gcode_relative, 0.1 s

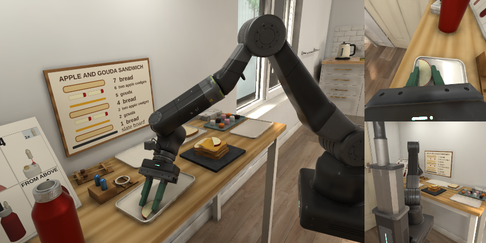R 571 365 872, 1 74 -68, 100 -1 0, 31. Base. Camera 247 775 1294, 42 -85 -34, -91 -42 -7

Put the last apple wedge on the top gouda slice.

G91 G1 X0.0 Y0.0 Z2.0 A0.0 B0.0 C0.0 S26.3
